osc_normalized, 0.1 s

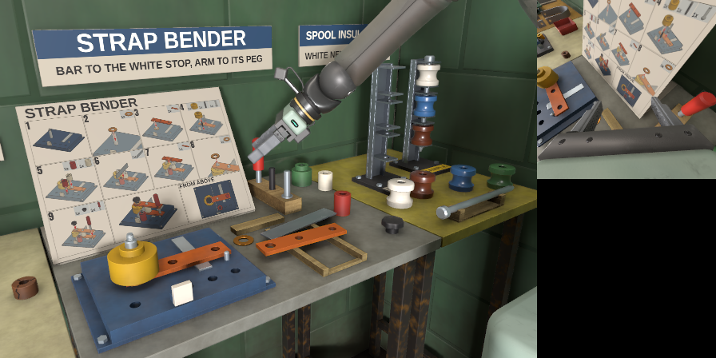R 667 193 158, 44 62 -65, 81 -58 0, 87. Camera -101 646 404, 80 -50 -33, -54 -84 -2

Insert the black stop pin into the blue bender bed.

[0.073, -0.125, -0.032, 0.019, -0.010, -0.023, -0.58]
